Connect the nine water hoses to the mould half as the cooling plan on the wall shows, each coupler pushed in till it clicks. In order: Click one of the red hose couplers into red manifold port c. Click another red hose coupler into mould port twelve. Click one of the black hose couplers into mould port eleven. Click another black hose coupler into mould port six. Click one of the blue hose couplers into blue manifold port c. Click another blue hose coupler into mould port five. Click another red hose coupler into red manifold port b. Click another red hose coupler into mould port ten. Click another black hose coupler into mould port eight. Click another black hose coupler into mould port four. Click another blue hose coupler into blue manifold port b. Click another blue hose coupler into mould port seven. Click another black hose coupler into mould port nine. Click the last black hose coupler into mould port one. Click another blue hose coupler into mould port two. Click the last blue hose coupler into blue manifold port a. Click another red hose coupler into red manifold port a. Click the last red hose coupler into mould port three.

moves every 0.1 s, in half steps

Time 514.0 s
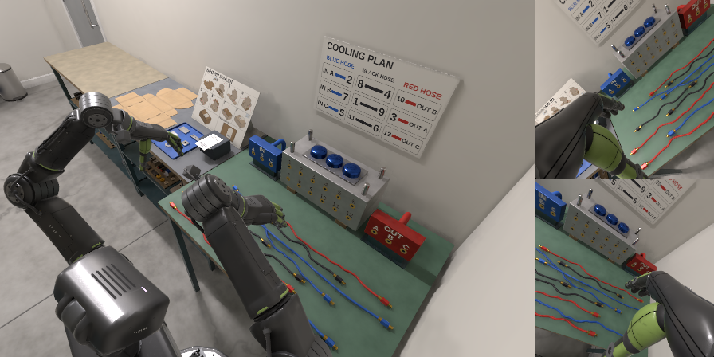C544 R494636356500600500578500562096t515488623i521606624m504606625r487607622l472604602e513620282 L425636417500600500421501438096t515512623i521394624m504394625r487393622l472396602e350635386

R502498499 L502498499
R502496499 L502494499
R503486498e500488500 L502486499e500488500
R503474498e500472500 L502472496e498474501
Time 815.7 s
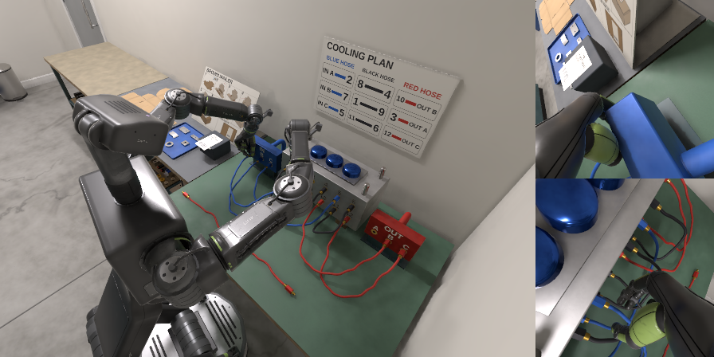C544 R527685454464585539556553436026t515526624i524567626m506568626r490540566l478539560e519629375 L486705511522594473570466437009t512465624i524440626m504442625r490457556l478458551e421632491

R469490463508490494500
R475494471507490495500
R485496481
hold
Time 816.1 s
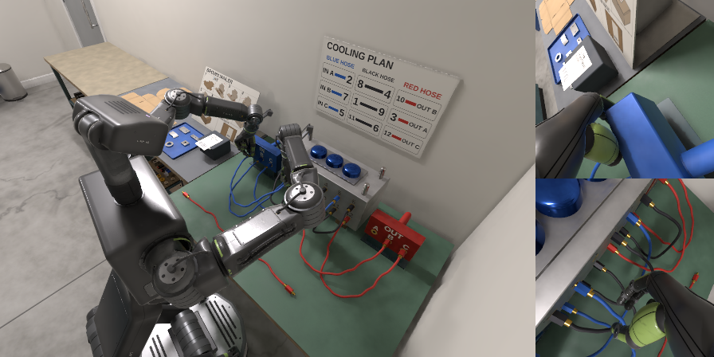C544 R521684448465584541562553443026t515526624i524567626m506568626r490540566l478539560e525627367 L486705511522594473570466437009t512465624i524440626m504442625r490457556l478458551e421632491

hold
hold
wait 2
R501500494
hold
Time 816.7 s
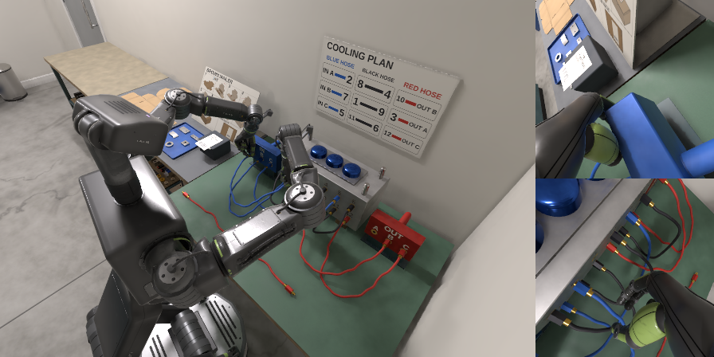C544 R521684448465585540562553442026t515526624i524567626m506568626r490540566l478539560e525627366 L486705511522594473570466437009t512465624i524440626m504442625r490457556l478458551e421632491

hold
R500500497
hold
R503500500
R512500511
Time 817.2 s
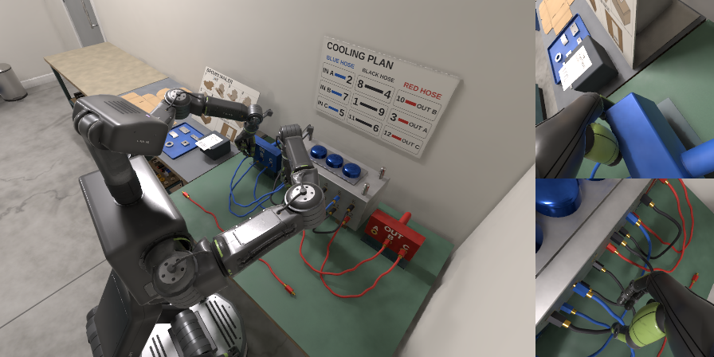C544 R522684448465584540562553442026t515526624i524567626m506568626r490540566l478539560e525627366 L486705511522594473570466437009t512465624i524440626m504442625r490457556l478458551e421632491

R523504523
R533512533
R538518540502500499500
R535522536
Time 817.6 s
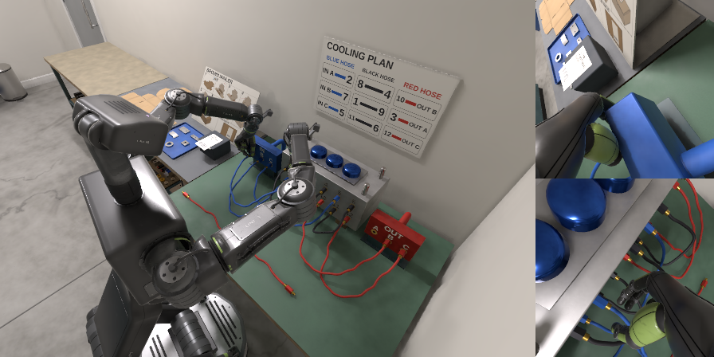C544 R529688456465584540562553443026t515526624i524567626m506568626r490540566l478539560e521630374 L486705511522594473570466437009t512465624i524440626m504442625r490457556l478458551e421632491

R530526528
R520524518
R511520509
hold
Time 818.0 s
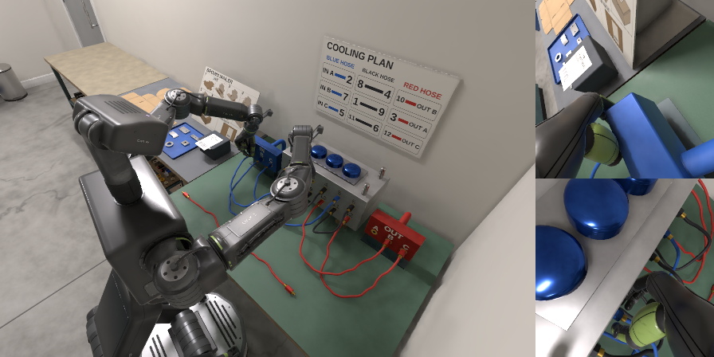C544 R533693460465584540562554443026t515526624i524567626m506568626r490540566l478539560e517634380 L486705511522594473570466437009t512465624i524440626m504442625r490457556l478458551e421632491

R502502499
hold
hold
R498498497500500497500e500508497
R498500497502502496500e505514497
